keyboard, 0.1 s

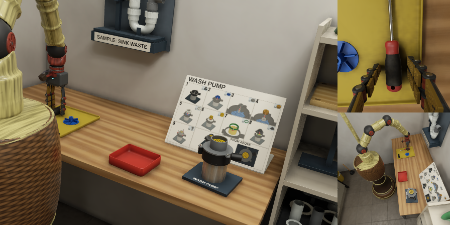R -443 636 1563, 0 100 0, -89 0 46, 54. Base. Camera 666, 4 36 93, 99 -11 0

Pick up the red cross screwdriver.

> d1 f3
